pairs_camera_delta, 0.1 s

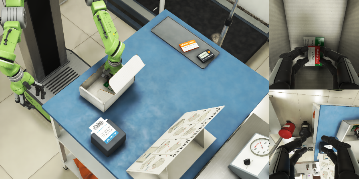R -420 44 1549, 26 63 73, 62 -69 37, 40, tips 18 -28 146, 18 28 147, -18 28 147, -18 -28 147. L -105 -50 1866, -7 53 84, -78 -56 29, 29, tips 19 22 146, 18 -23 146, -18 -22 146, -18 23 146. Base. Camera 1581, 7 -53 -84

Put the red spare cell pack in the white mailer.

R: position x=+0 y=+0 z=+0 rotation rx=+0.0 ry=+0.0 rz=+0.0 grip=+1 thumb thumb_x=+0 thumb_y=+0 thumb_z=+0 index index_x=+0 index_y=+0 index_z=+0 middle middle_x=+0 middle_y=+0 middle_z=+0 ring ring_x=+0 ring_y=+0 ring_z=+0 | L: position x=+0 y=+0 z=+0 grip=+2 thumb thumb_x=+0 thumb_y=+1 thumb_z=+0 index index_x=+0 index_y=-2 index_z=+0 middle middle_x=+0 middle_y=-2 middle_z=+0 ring ring_x=+0 ring_y=+1 ring_z=+0 | base forward=+0 left=+0 turn_left=+0.0
